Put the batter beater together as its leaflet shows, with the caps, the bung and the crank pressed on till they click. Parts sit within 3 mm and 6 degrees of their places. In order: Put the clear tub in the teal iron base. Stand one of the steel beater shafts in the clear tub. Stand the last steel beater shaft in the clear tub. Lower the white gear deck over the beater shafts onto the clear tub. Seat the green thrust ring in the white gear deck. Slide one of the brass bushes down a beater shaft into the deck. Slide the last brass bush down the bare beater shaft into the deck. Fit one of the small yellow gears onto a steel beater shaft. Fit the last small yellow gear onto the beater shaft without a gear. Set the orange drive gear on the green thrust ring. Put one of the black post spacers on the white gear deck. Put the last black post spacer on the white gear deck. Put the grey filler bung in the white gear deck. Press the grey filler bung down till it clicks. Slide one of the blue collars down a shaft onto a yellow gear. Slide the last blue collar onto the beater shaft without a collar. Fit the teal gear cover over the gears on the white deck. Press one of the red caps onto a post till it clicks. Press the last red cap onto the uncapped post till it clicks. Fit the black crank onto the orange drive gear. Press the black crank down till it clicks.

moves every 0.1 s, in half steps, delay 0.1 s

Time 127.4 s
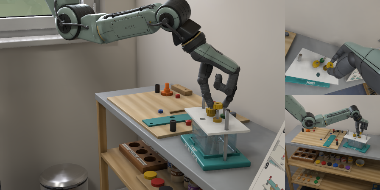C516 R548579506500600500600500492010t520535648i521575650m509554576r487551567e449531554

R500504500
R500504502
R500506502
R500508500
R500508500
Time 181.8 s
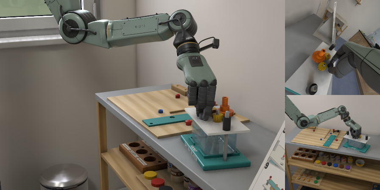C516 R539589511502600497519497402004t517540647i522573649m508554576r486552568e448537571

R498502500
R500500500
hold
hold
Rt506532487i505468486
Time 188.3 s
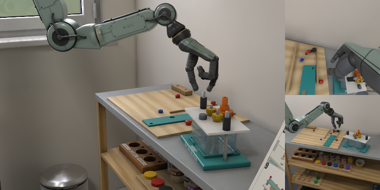C516 R548588573500599486599499487012t519534648i521578650m508553590r487549580e433545587

R508538562498464496500
R507540560498464496500
R507540560498464496500
R504538550500470496500
R505532540500476498500
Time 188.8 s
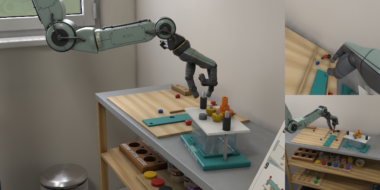C516 R550598590507598484598496521012t519534648i521578650m508553590r487549580e431546589

R503526526500484498500
R502518514502492498500
R499510506502496500500
hold
hold
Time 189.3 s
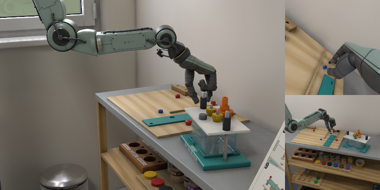C516 R551603595510598485595495532012t519534648i521578650m508553590r487549580e432545589

hold
hold
R500508500
R500516500
R500526500
R500532500
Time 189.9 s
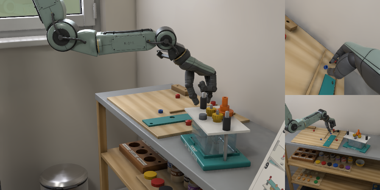C516 R551606595510598485595495532012t519534648i521578650m508553590r487549580e432545589

R500528498
R500518500
R500508500
hold
R500500500
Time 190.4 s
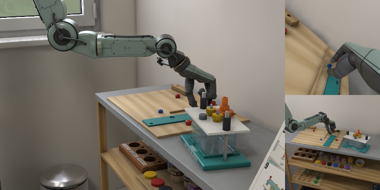C516 R551611595510598485595495532012t519534648i521578650m508553590r487549580e433545589

Rt500501500i500499500
Rt500504500i500496500
Ri500496500
Rt500504500i500495500
Rt500503500i501495500
Rt500503500i501495500
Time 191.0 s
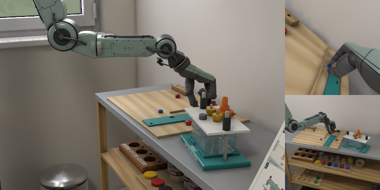C516 R551611595510598485595495532005t519539648i521573650m508553590r487549580e433545589

Rt500503500i501495500
Rt501500500i500498499
Rt500502499i500496498m500500497r500500497
Rm500499496r500500496
Rt500505499i500496499
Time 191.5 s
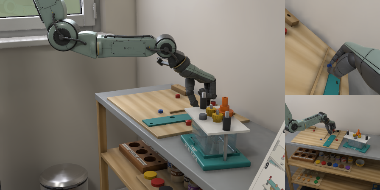C516 R551611595510598485595495532004t519539648i521570650m508553588r487549578e433545589

Rm500500496r500501497
Rt501505499r500501497
R498500500i501496499
R494500501
R486500502
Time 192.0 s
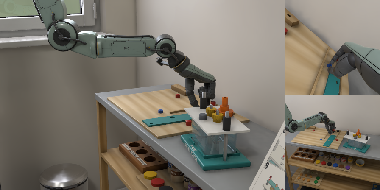C516 R551611595510598485595495532002t519540648i522570650m508553583r487550573e432545589

R474500499
R467500496
R471500495
R481500494t501503499i500497499m500500499
Rt500501500i500499500
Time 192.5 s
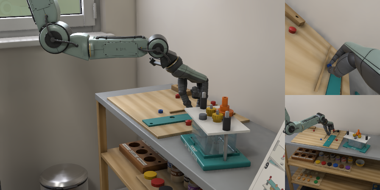C516 R544611594511598485595495532001t519541648i522570650m508553583r487550573e425547589

R498504498t500499500i500501500m500500501
Rt500498500m500500501
Rt500497500i500501500
Ri500501500
Rt500496501i500503500
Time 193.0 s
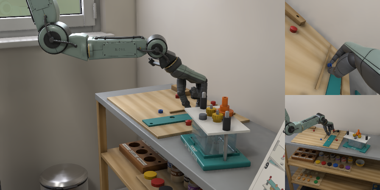C516 R543611594510598485595495532005t519538648i522572650m508553584r487550573e425547589

Rt500496501i500504500
Rt500497500i499505500m500500502r500499502
Rm500500503r500499504
hold
Rm500500502r500500503
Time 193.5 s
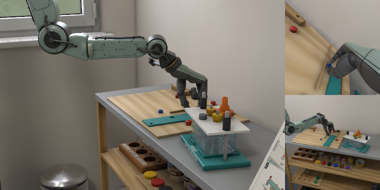C516 R543611594510598485595495532011t519535648i521577650m508553586r487549577e425547589

Rm500500502r500500502
Rm499500502r500500502
Rm499500502
Rr500500501
Rm500500501
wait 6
R500490500
R498480500
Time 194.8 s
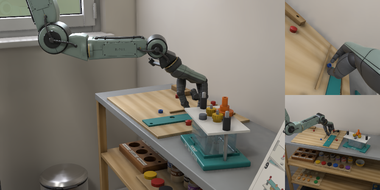C516 R544610594510598485595495532011t519535648i521578650m508552589r487549580e425547589

R498466500
R500458500
R502464500
R500476500
R500488500
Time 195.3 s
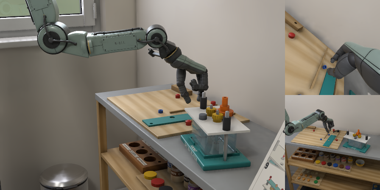C516 R543602594510598485595495532011t519535648i521578650m508552589r487549580e424548589

hold
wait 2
Rt500495502i499507501
Rt500481503i498522502
Rt500465501i498537500
Rt501460498i500534498
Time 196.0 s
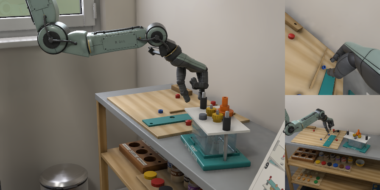C516 R543601594510598485595495532031t519523651i519593652m508552589r487549580e424548589

Rt501471497i501525496
Rt500485497
hold
hold
Rt500502501i500494502
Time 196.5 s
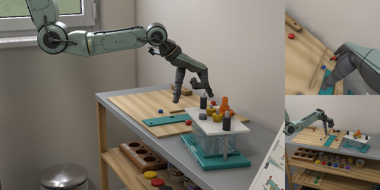C516 R543601594510598485595495532083t519487648i520625648m508552589r487549580e424548589

Rt500505501i500490501
Rt500509501i500490501
R500502500t500511501i500491500
R502502500502498500500t500509500i499492500
R502502500t500506500i499490500
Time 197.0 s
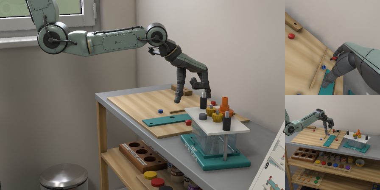C516 R543602594510598485595495532066t519497649i520612650m508552589r487549580e425547589

R500502498502500502500t500504499i500490497
R500504498504498501500t500503498i501490491
R502504500t500506499i502490486
R500504500504498501500t500508499i502491484
R500504500504498501500t500509495i502491489
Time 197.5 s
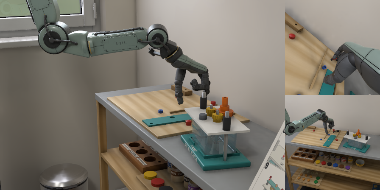C516 R544602594510599488594495534047t520506648i521593638m508552589r487549580e425547588

R502506498504498501500t500510488i501491495
R502508498504498501500t502511482i501490499
R500508500504496501500t502510485i501495500
R502506500506496501500t502510492i501496500
R502506498506496501500t500510497i500498500
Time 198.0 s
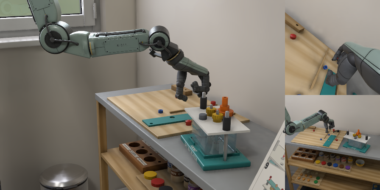C516 R544604594508599492593495536024t522524630i523581630m508552589r487549580e427547587

R502508498506496501500t500508499
R502508500504498501500t500503500
R502508500504498501500t500501500
R500508498504496501500t500502500
R500506498504496501500t501502499i501496499m500500499r500500499
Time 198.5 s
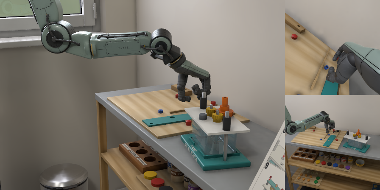C516 R544607594507600498592494538015t522532629i523579630m508552589r487549580e429546586

R500506500504498501500t501500500i500499500m500500501r500500501
R502506500504500501500t500501500r500500501
R502504500502498502500m500500501
R502504500502498502500i500501500
R500504500
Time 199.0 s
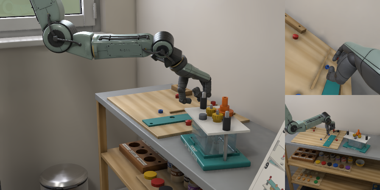C516 R545608594506600501591495540012t522534628i523578630m508552590r487548580e430546586

R500504500502500500500
R500504500
hold
R500500500500498500500
R500500500
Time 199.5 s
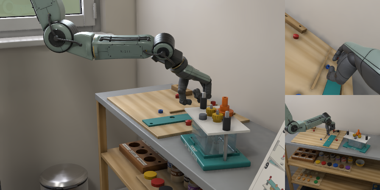C516 R545609594505600502591494541012t522535628i523579630m508552590r487549580e431546585

hold
hold
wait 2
R500508500
R500516500
R498526500
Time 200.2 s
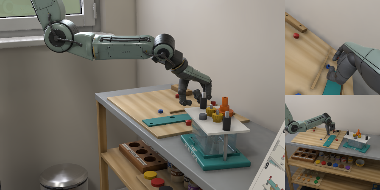C516 R545611594505600502591494541012t522535628i523579630m508552590r487549580e431546585

R498534500
R498530500
R500520500
hold
hold
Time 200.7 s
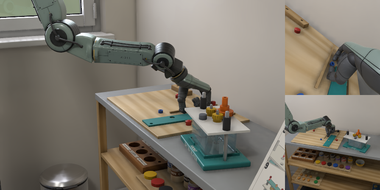C516 R544617594505600502591494541012t522535628i523579630m508552590r487549580e432545585

R500502500
Rt500503500i500497500
Rt500504500i500495500
hold
Ri501495500
Ri501495500
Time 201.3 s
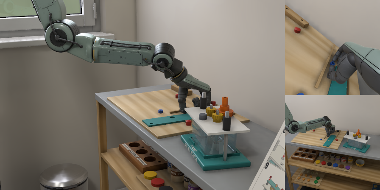C516 R544617594505600502591494541006t522538628i524574630m508552590r487549580e432545585

Rt500502500i501495500
Ri500498500
Rt500500499i500499499m500500499r500500499
Rt500502499i500497498m500500496r500500496
hold
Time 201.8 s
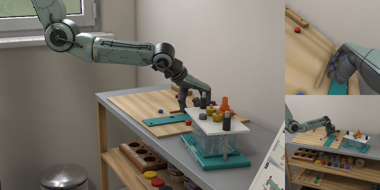C516 R544617594505600502591494541004t522538628i524570630m508552588r487549579e432545585

Rt501504499i501496498m500500496r500500496
Ri501496499m500500496r500500497
Rm500500496r500500497
Rm500500496r500500497
Rt500505499m500500496r500501497
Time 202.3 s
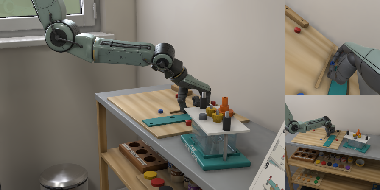C516 R544617594505600502591494541003t522539628i525569630m508552582r487549573e432545585

R500496500500502500500m500500496r500501497
R500488498
R501478492500508500500i500496498m500501497r500501497
R500472480500516500500
R499468472500524500500
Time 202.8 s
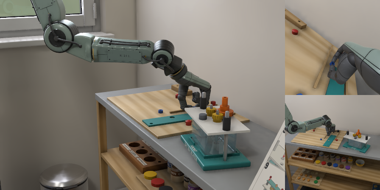C516 R544613591505600502594494535003t522539628i524569630m508553577r487550569e430546585

R502464464500530500500t502504498m500501499r500501499
R501464458500536500500
R501464456500538502500
R501464458500536502500
R501466458498536500500
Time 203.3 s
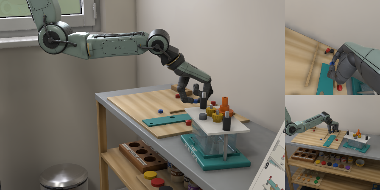C516 R545603580505600501600495503004t523539628i524569630m508554576r487551568e426547585

R501468456498538500500
R501470456498538500500
R501470458498538500500
R501470458498538500500
R501472458498538502500
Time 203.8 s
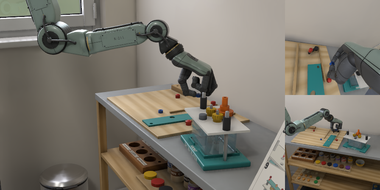C516 R545594568506600499594494467004t523539628i524569630m508554576r487551568e426547586

R503472457498536502500
R503472455498536500500
R501472456498538500500
R501472458498538502500
R503474457498538502500
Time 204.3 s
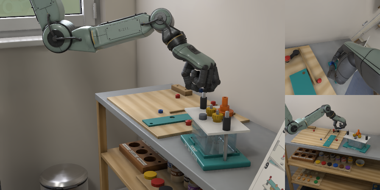C516 R545587555505600497576495436004t523539628i524569630m508554576r487551568e432545585

R503476455498538500500
R503476455498536500500
R501478458500536502500
R501478458500538502500
R501480456498538502500
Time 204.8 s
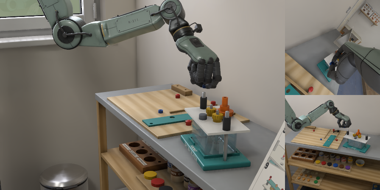C516 R545580543503600496549495413004t523539628i524569630m508554576r487551568e441542583

R503480455498536500500
R503482455500536500500
R501484456500538500500
R501486458498538502500
R501490458498538502500t500504499
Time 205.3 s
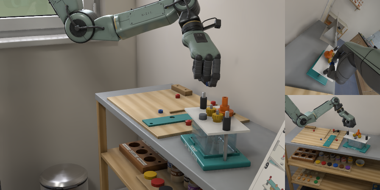C516 R545576531501600495515495401004t523539628i524569630m508554576r487551568e452536579

R501494456498536500500
R501502458500534500500
R500510464500532500500
R500520470500526500500
R502526480500518500500
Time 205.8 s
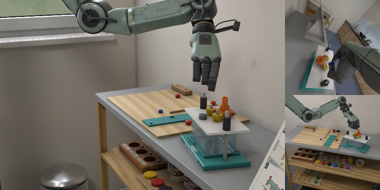C516 R545578520499600495483495402004t522539628i524569630m508554576r487551568e463528574

R501524490
R500516496498502500500
R498508500
R500502502500500500500
R500500500
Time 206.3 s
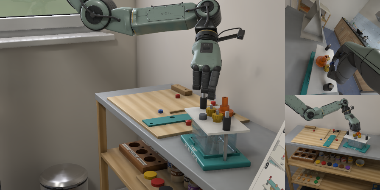C516 R545582519499600494480494402004t522539628i524569630m508554576r487551568e464526573

hold
hold
hold
R498502500
R498506500
R498508500
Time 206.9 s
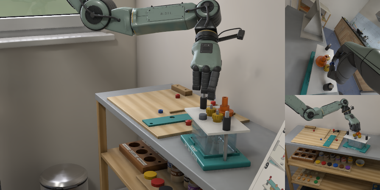C516 R545582518499600495480494402004t522539628i524569630m508554576r487551568e464527573

R496508500
R496508500
R498508500
R500508500
R500508500
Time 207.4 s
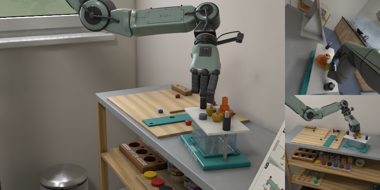C516 R545584518499600495480494402004t522539628i524569630m508554576r487551568e464527573

R500506500
R500506500
R500506500
R500506500
R500506500
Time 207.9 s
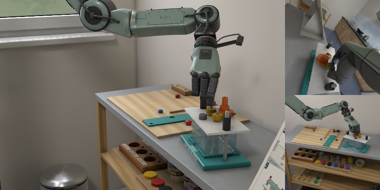C516 R545586518499600495480494402004t522539628i524569630m508554576r487551568e464527573

R500506502
R500508502
R500508500
R500508500
R500508500
